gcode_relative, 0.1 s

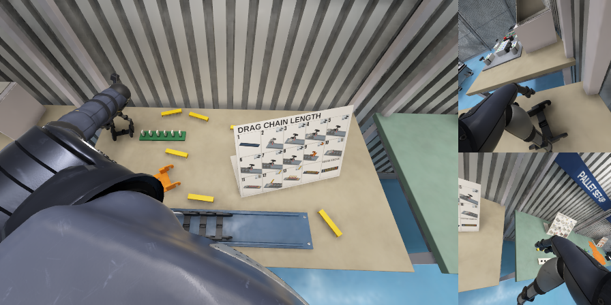R 440 -440 423, 0 0 -100, 100 0 0, 96, tips 15 -12 123, 21 106 124, 4 106 125, -13 107 122, -28 104 102. L 301 768 73, 14 16 -98, 76 -66 0, 96, tips 15 12 123, 24 -105 124, 6 -106 126, -10 -40 66, -21 -39 59. Base. Camera 106 37 758, 43 28 -86, 55 -84 0

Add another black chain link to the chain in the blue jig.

T2 G91 G1 X0.5 Y-3.7 Z-6.4 A0.0 B0.0 C-0.5 S96.0
